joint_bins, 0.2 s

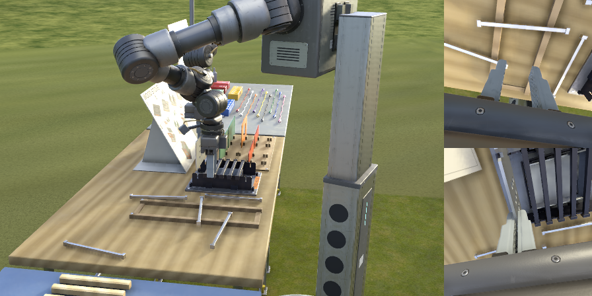R joints 79 -11 -113 83 -68 -8 75, 415 55 161, -1 0 -100, -94 -35 1, 2. L joints 70 45 -127 139 -62 -48 17, 226 300 146, 0 0 -100, 35 -94 0, 33. Torso joints 919. Base. Camera -553 1608 708, 47 -83 -31, -87 -50 1

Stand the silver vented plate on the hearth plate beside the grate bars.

123 128 125 123 131 126 124 0 128 128 128 128 128 128 128 77 128 128 128 128
